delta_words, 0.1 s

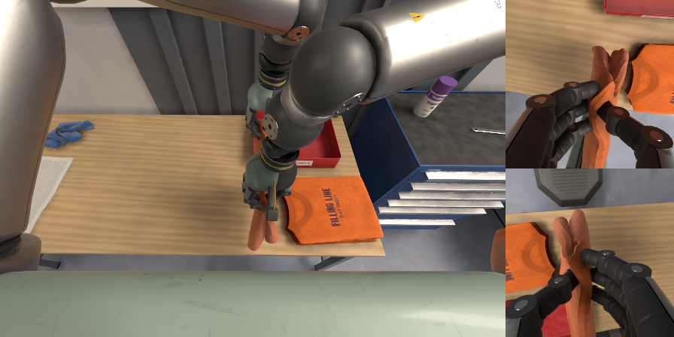R 16 420 196, -15 99 0, -99 -15 -1, 6, tips 0 -18 145, 23 0 146, 0 6 147, -23 3 146. L 18 423 401, -15 99 -1, 99 15 -1, 4, tips 0 16 145, 23 0 145, 0 -6 148, -23 0 145. Base. Head 0 57. Camera 1640, 0 84 54, 100 0 0

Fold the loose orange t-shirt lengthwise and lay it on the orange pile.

R left 1 tipaway 0 close 6t500520491i500490495m500488494r500492496 L left 1 away 1 tipaway 0 close 4t500481491i500506497m500514494r500507496 B498482500
